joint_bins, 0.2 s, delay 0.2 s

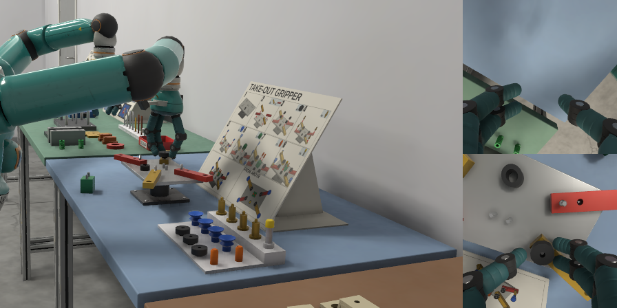R joints 127 40 -73 86 103 -96 -48, 510 6 951, 0 1 -100, -53 85 1, 29, tips 0 -24 146, 12 23 147, -12 22 147. L joints 133 104 -80 121 -64 101 -94, 392 334 1005, 0 0 -100, -78 -63 0, 41, tips 0 30 145, 12 -29 146, -12 -29 146. Torso joints 367. Base. Camera 250 -1367 1217, 29 94 -19, 96 -29 5

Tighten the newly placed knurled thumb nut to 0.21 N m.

125 126 133 126 125 124 39 59 128 128 128 128 128 128 128 128 128 128 128 128 128 128 128 128 83 128 128 128 128 128 128 128 128 128 128 128 128 128
